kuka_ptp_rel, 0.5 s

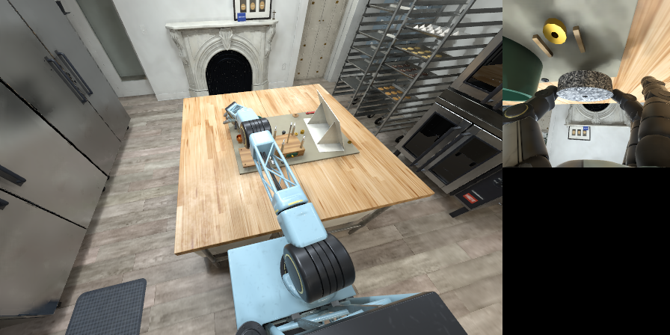R joints -5 79 0 35 -27 27 -51, 1179 42 989, 67 -15 -73, 24 97 2, 93, tips 0 -62 176, 30 103 173, 0 55 178, -30 100 174. Torso joints 647. Base. Camera 16 186 1793, 62 -14 -77, -22 -98 0

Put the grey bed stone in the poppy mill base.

PTP_REL {A1 -3.64, A2 -13.16, A3 -6.79, A4 24.10, A5 -1.53, A6 -10.70, A7 7.54}
GRIP(78.4)
SET_thumb({thumb_x 0.0, thumb_y -1.4, thumb_z 0.8})
SET_index({index_x 0.0, index_y -4.6, index_z 2.1})
SET_middle({middle_x 0.0, middle_y 1.0, middle_z 1.0})
SET_ring({ring_x 0.0, ring_y -4.3, ring_z 2.2})
